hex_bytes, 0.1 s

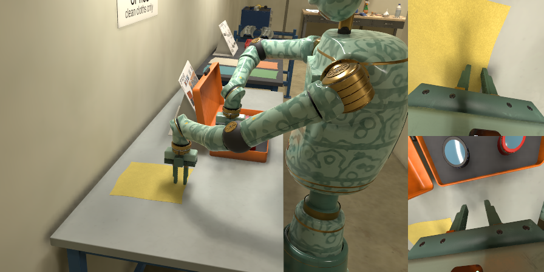R 130 632 1379, 0 100 0, 99 0 -16, 38. L -49 713 1214, 0 100 0, 99 0 -17, 24. Base. Camera 726, 2 40 92, 100 -5 0

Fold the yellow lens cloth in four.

800800800800800800A75800800800800800800C87800800800
